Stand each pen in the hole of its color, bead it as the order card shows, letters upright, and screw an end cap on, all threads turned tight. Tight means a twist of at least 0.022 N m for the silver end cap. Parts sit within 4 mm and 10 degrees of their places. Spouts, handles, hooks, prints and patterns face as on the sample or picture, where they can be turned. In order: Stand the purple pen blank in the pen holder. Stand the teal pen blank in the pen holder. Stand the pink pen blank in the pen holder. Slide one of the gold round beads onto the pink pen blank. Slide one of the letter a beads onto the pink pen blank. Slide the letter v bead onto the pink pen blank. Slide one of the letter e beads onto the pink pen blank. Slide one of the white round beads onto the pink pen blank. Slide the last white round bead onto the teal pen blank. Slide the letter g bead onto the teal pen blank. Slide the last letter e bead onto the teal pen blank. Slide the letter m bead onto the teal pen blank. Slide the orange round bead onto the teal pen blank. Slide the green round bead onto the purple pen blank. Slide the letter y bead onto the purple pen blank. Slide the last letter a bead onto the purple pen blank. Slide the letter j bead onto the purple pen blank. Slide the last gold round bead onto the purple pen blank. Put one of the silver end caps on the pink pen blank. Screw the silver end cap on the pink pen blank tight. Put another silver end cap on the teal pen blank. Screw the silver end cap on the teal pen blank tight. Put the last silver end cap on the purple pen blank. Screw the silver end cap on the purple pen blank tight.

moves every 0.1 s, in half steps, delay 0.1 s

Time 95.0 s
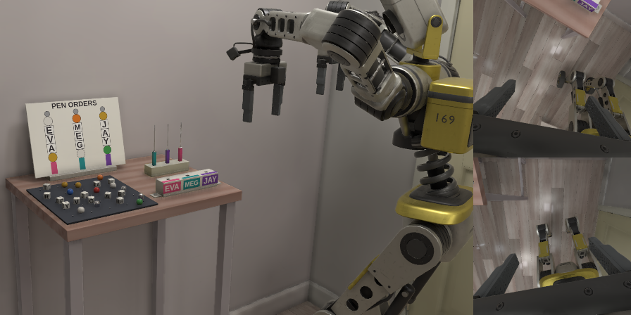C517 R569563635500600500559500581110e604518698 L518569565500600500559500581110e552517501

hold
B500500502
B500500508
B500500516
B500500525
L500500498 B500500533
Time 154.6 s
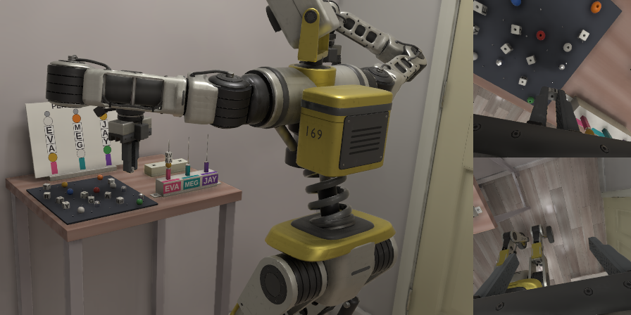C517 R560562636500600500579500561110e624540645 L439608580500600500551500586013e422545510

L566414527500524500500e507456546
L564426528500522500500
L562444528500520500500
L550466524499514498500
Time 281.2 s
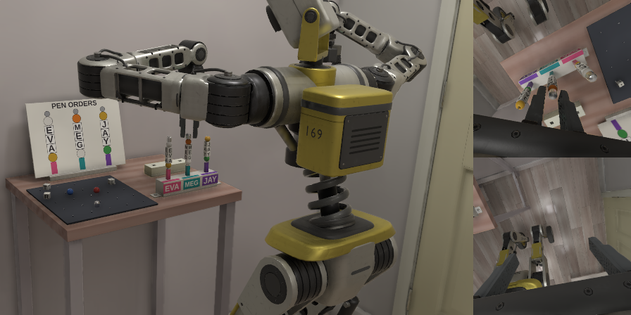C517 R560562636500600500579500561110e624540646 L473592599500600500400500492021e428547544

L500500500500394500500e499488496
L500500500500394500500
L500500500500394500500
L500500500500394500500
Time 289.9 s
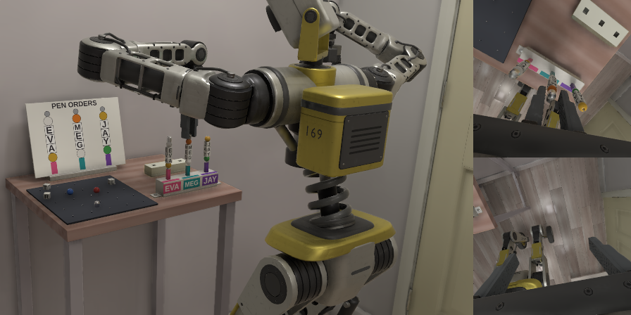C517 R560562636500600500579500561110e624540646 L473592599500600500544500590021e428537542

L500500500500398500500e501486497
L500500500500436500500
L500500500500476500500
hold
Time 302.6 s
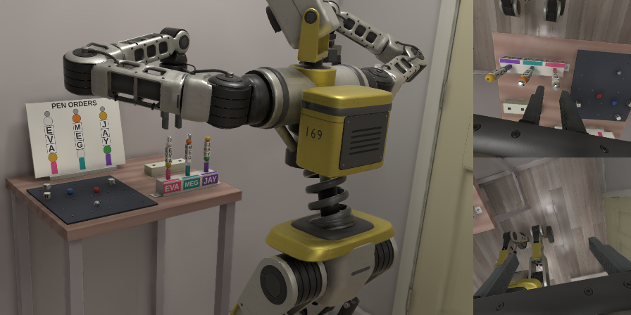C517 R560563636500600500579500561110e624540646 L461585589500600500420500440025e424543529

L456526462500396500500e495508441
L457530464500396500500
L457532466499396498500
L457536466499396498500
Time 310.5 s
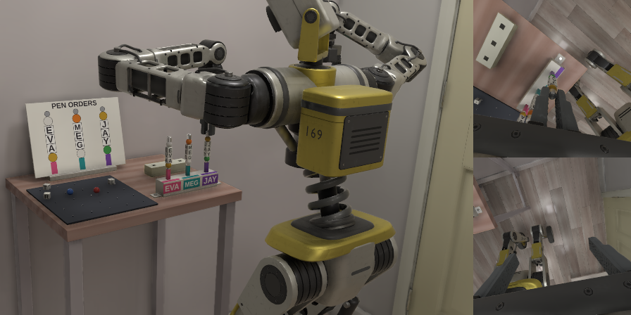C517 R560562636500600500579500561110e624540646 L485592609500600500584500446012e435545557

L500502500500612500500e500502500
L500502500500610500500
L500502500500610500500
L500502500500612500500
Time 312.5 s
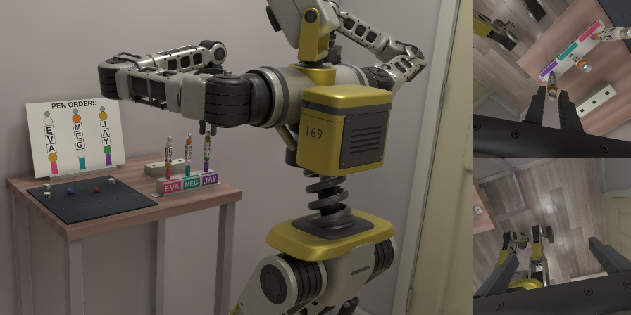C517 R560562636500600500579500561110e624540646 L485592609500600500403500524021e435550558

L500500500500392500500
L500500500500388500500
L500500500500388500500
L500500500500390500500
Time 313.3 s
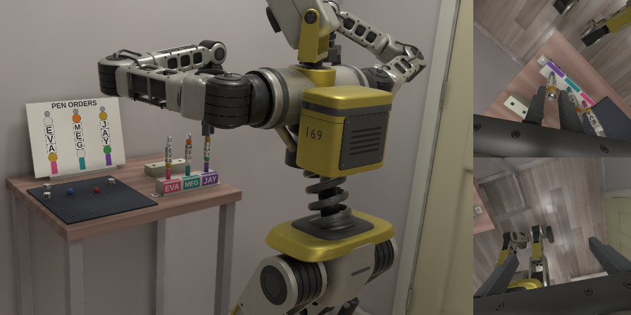C517 R560562636500600500579500561110e624540646 L485592609500600500476500403021e435547557

L500502500500390500500
L500500500500388500500
L500500500500388500500
L500500500500388500500e499488498
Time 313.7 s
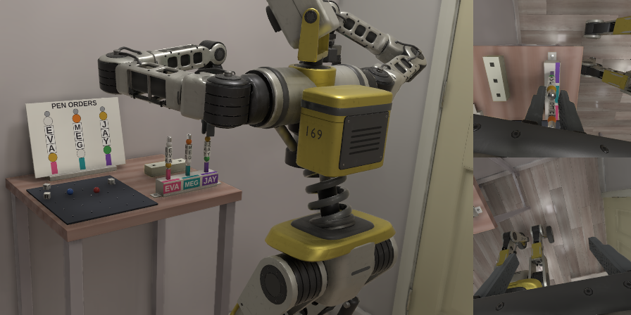C517 R560563636500600500579500561110e624540646 L485592609500600500554500416021e435546557

L500500500500388500500
L500500500500390500500
L500500500500390500500
L500500500500388500500e499486496
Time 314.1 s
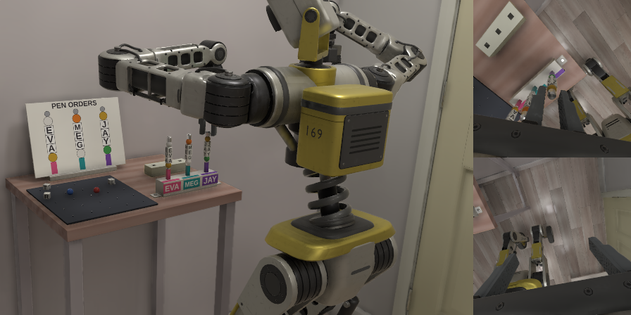C517 R560563636500600500579500561110e624540646 L485592609500600500598500482021e435545557

L500500500500388500500
L500500500500390500500
L500500500500390500500
L500500500500388500500
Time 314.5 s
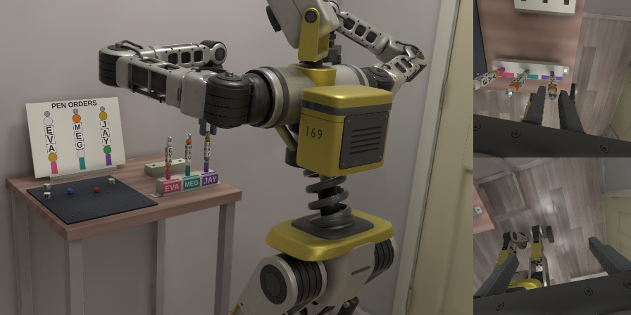C517 R560563636500600500579500561110e624540646 L485592609500600500580501560021e435542557

L500500500502388499500
L500500500502396499500e498488494
L500500500500434500500
hold
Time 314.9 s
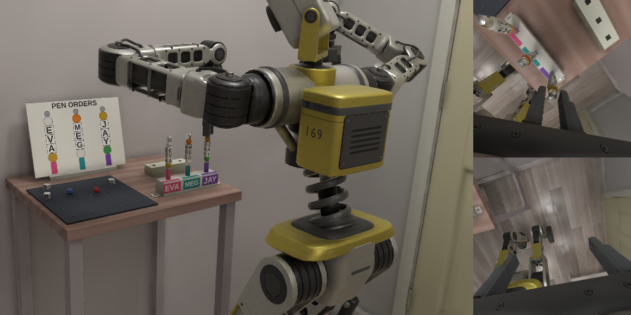C517 R560563636500600500579500561110e624540646 L485592609500600500513500599021e435541556

hold
L500498500500500500488
hold
hold
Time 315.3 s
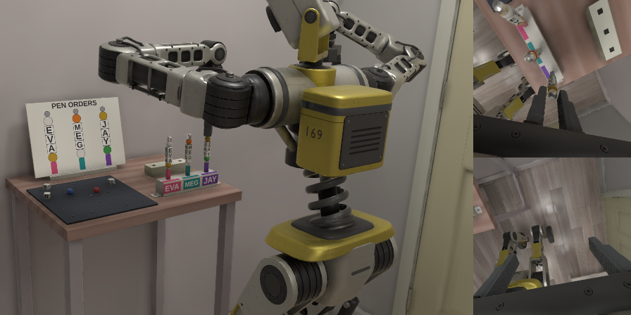C517 R560562636500600500579500561110e624540646 L485592609500600500502500600012e435540557

hold
hold
hold
L500500500500544500500
L500500500500586500500
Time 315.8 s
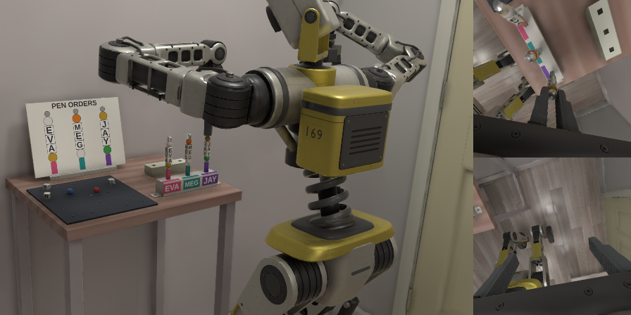C517 R560562636500600500579500561110e624540646 L485592609500600500505500600012e435540557

L500502500500604500500
L500502500500606500500
L500500500500606500500e501506502
L500500500500606500500
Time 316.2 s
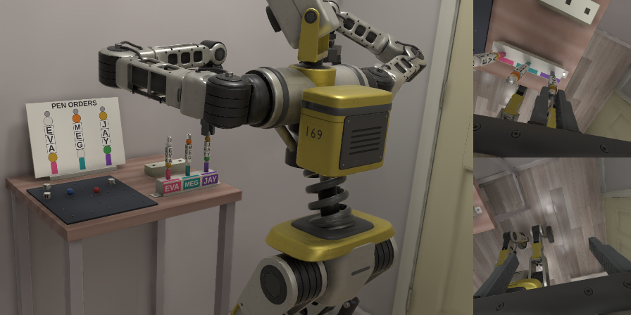C517 R560562636500600500579500561110e624540646 L485592609500600500573500569012e435543557

L500500500500606500500
L500500500500604500500
L500500500500604500500e500502500
L500500500500606500500
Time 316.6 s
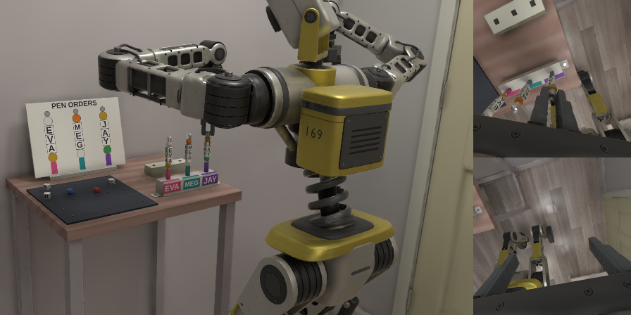C517 R560563636500600500579500561110e624540646 L485592609500600500600500498012e435545557

L500500500500606500500
L500500500500606500500
L500500500500606500500
L500500500500606500500e500500500
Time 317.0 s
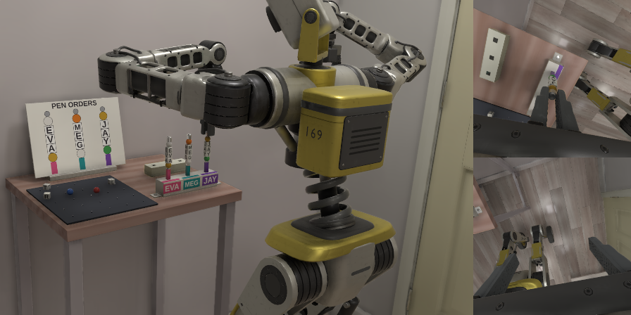C517 R560562636500600500579500561110e624540646 L485592609500600500570500428012e435546557

L501500502500606500500
L500498500500606500500
L500500500500604500500
L500500500500604500500
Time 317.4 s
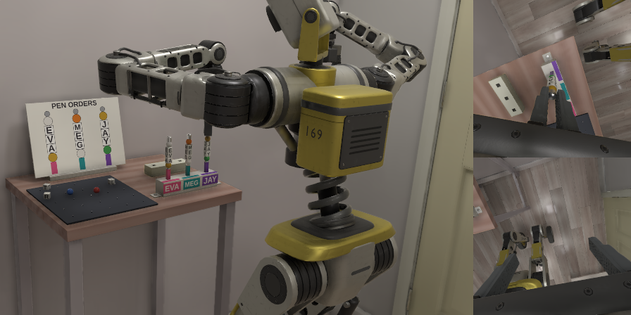C517 R560563636500600500579500561110e624540646 L485592609500600500499500400012e435547557

L500500500500606500500
L500500500500606500500e500502500
L502500499500606500500
L502500499500606500500
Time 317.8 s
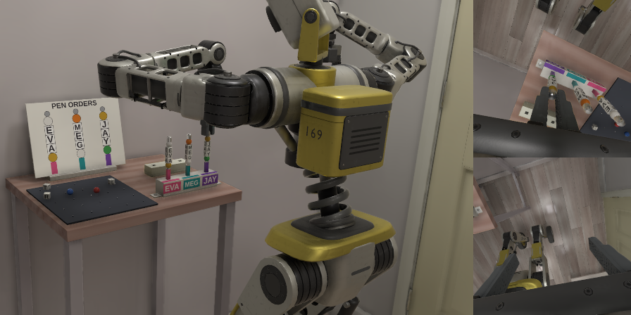C517 R560563636500600500579500561110e624540646 L485592609500600500430500429012e435548557

L500500500500606500500
L500500500500606500500e500500500
L500500500500606500500
L500500500500598500510
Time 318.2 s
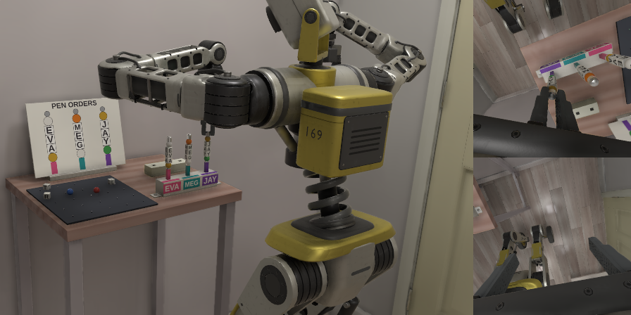C517 R560562636500600500579500561110e624540646 L485592609500600500400500499012e435549558

L500500500500562500509
hold
L500500500500504500500
L500500500500494500500
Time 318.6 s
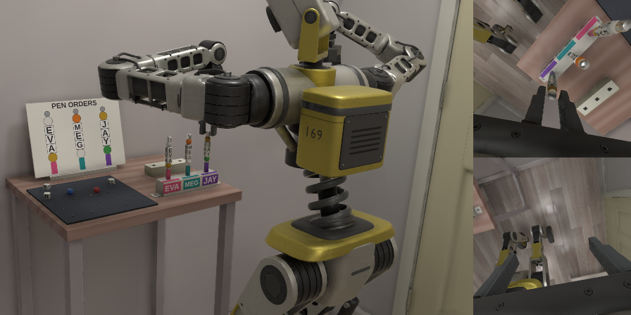C517 R560562636500600500579500561110e624540646 L485592609500600500407500536021e435550558

L500500500500456500500
L500500500500416500500e500494500
L500500500500398500500
L500500500500396500500
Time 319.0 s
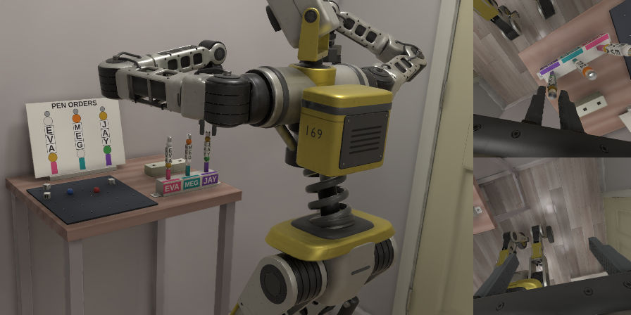C517 R560562636500600500579500561110e624540646 L485592609500600500400500496021e435549558

L500500500500394500500e499492498
L500500500500394500500
L500500500500394500500
L500500500500394500500
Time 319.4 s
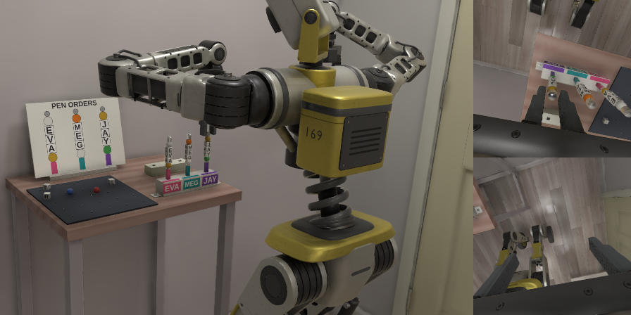C517 R560563636500600500579500561110e624541646 L485592609500600500431500427021e435548558

L500500500500394500500
L500500500500396500500e499490498
L500500500500396500500
L500500500500394500500
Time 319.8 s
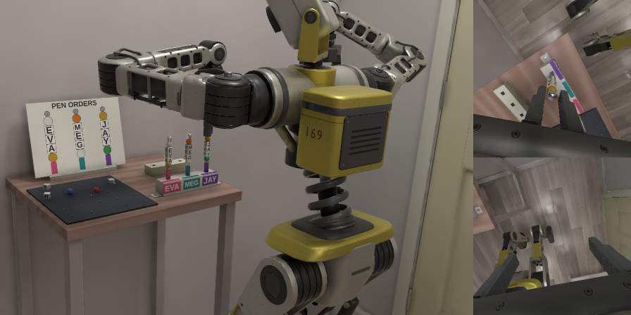C517 R560562636500600500579500561110e624540646 L485592609500600500502500400021e435547557

L500500500500394500500
L500500500500394500500
L500500500500394500500e499488498
L500500500500394500500
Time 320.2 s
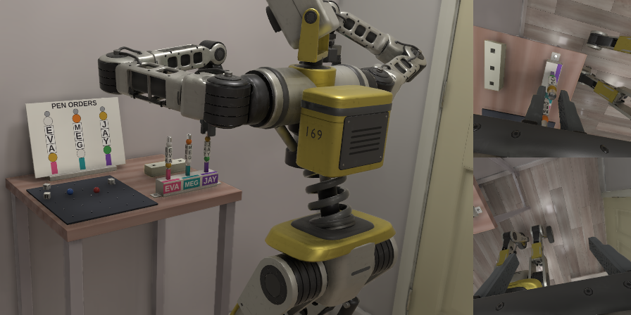C517 R560563636500600500579500561110e624540646 L485592609500600500572500430021e435546557

L500498500500394500500
L500500500500396500500
L500500500500396500500
L500500500500394500500e499492498
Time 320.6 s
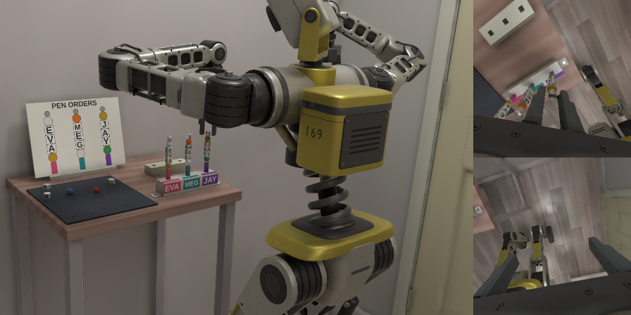C517 R560563636500600500579500561110e624540646 L485592609500600500600500500021e435544557

L500500500500394500500
L500500500500394500500
L500500500500394500500e499488496
L500500500500394500500
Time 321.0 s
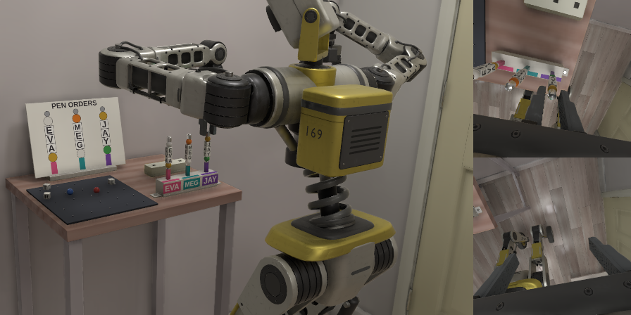C517 R560563636500600500579500561110e624540646 L485592609500600500571501571021e435543557

L500500500500394500500
L500500500502402499500
L500500500502438499500
hold
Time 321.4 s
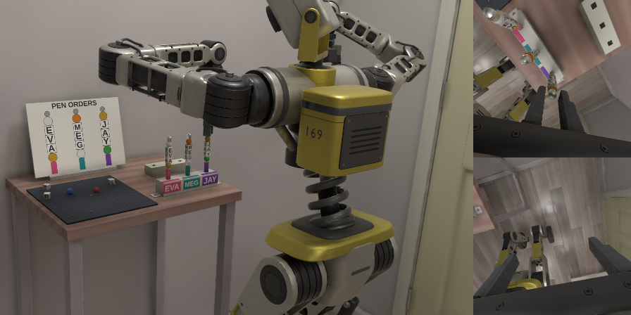C517 R560562636500600500579500561110e624540646 L485592609500600500506500600021e435541557

hold
L500500500500500500488
hold
hold
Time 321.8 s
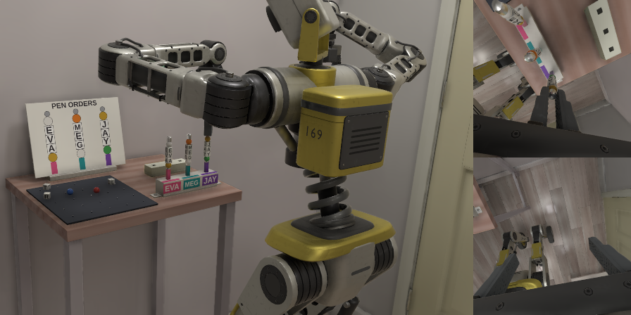C517 R560562636500600500579500561110e624540646 L485592609500600500502500600012e435541557

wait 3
L500500500500544500500
L500500500498586501500e501502502
L500500500498604501500
L500500500500606500500
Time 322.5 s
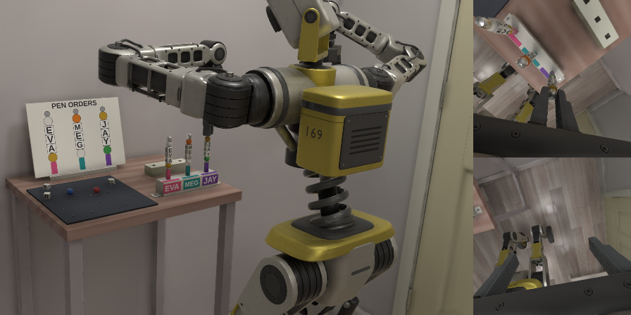C517 R560562636500600500579500561110e624540646 L485592609500600500532500595012e435542557

L500500500500606500500
L500500500500606500500
L500500500500606500500e500502500
L500500500500606500500
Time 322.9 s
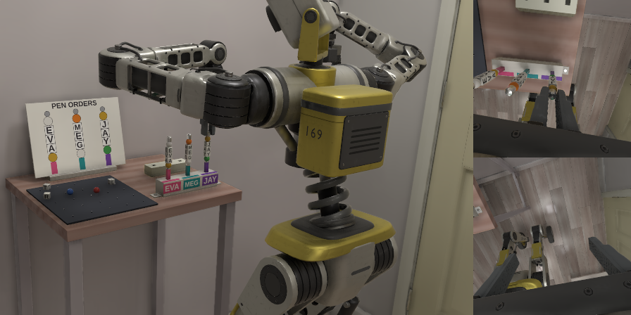C517 R560563636500600500579500561110e624540646 L485592609500600500589500545012e435544557

L500500500500604500500
L500500500500604500500
L500500500500606500500
L500500500500606500500e500502500
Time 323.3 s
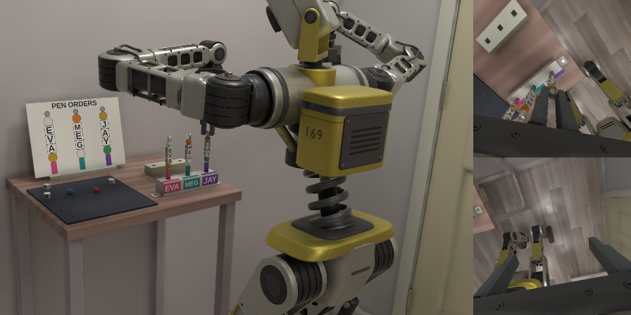C517 R560562636500600500579500561110e624540646 L485592609500600500595500470012e435545557

L500500500500606500500
L500500500500606500500
L500500500500606500500
L500500500500606500500
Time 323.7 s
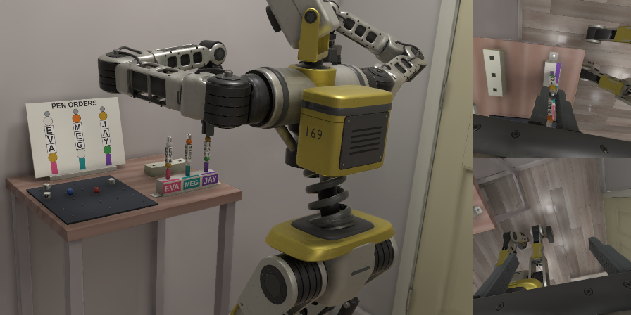C517 R560562636500600500579500561110e624540646 L485592609500600500546500411012e435546557

L500500500500606500500e500500500
L500500500500606500500
L500500500500604500500
L500500500500604500500
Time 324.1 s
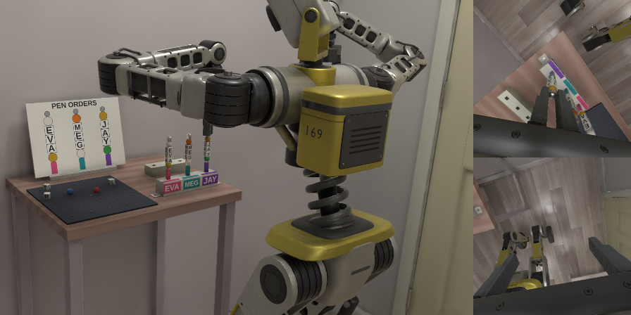C517 R560562636500600500579500561110e624540646 L485592609500600500470500404012e435547557

L500500500500606500500
L502500499500606500500
L502500499500606500500e500500500
L500500500500606500500
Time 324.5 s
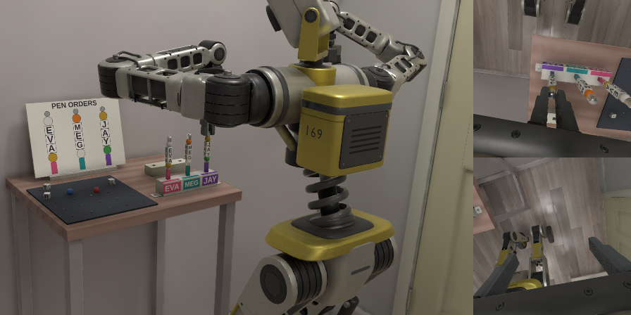C517 R560563636500600500579500561110e624540646 L485592609500600500412500452012e435549558

L500500500500606500500
L500500500499598498509
L500500500500562500500
L500500500500516500500
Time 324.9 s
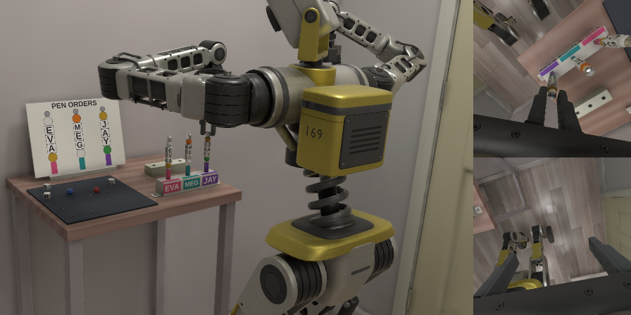C517 R560562636500600500579500561110e624540646 L485592609500600500403500526021e435550558

L500500500500460500500
L500500500500418500500e499488498
L500500500500398500500
L500498500500394500500
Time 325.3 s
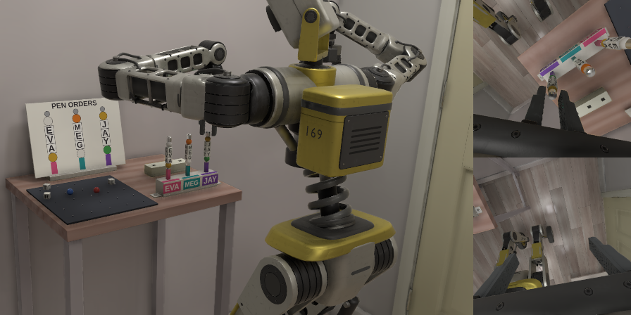C517 R560563636500600500579500561110e624540646 L485592609500600500400500506021e435549558

L500498500500394500500
L500500500500396500500
L500500500500396500500
L500500500500394500500
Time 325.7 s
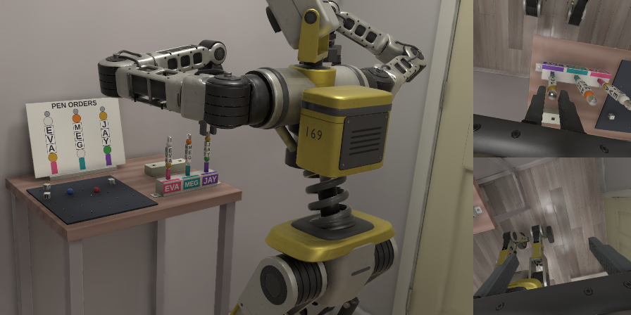C517 R560562636500600500579500561110e624540646 L485592609500600500424500435021e435548558

L500500500500394500500e499490498
L500500500500394500500
L498500501500394500500
L500500500500394500500
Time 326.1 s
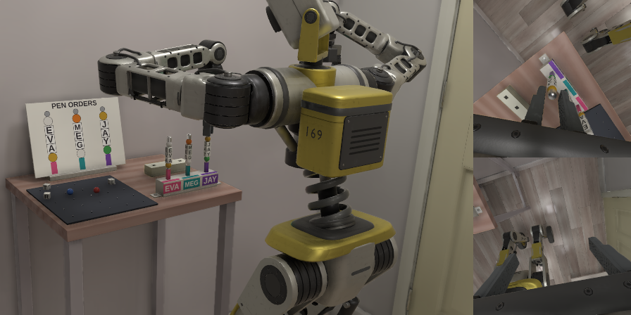C517 R560562636500600500579500561110e624540646 L485592609500600500492500400021e435547557

L500500500500394500500
L500500500500396500500e499488498
L500500500500396500500
L500500500500394500500
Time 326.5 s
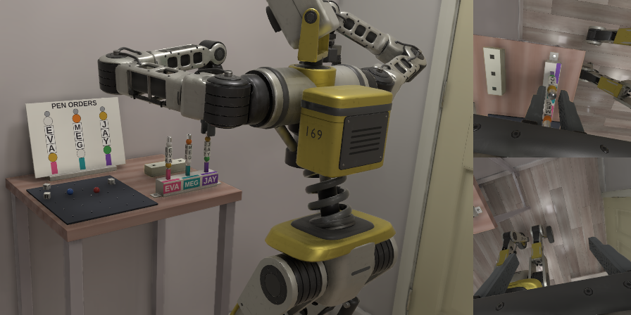C517 R560562636500600500579500561110e624540646 L485592609500600500564500423021e435546557

L500502500500394500500
L500500500500394500500
L500500500500394500500e499492498
L500500500500394500500
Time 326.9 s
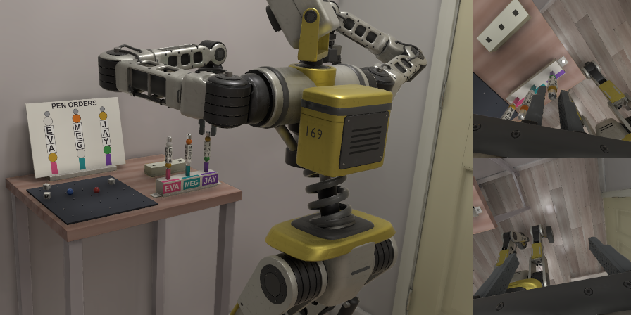C517 R560563636500600500579500561110e624540646 L485592609500600500600500500021e435544557

L500500500500394500500
L500500500500396500500e499486496
L500500500500396500500
L500500500500394500500
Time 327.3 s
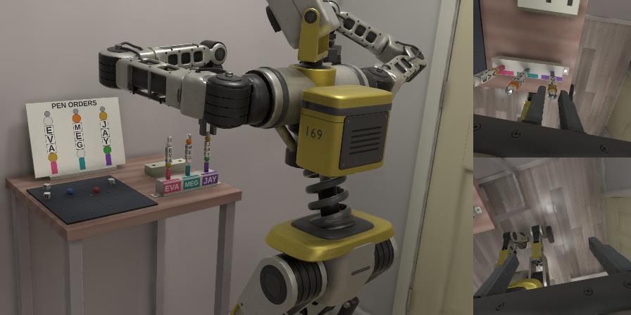C517 R560562636500600500579500561110e624540646 L485592609499600500578501563021e435543557

L500500500502394499500
L500500500502402499500
L500500500500438500500
L500500500500476500500
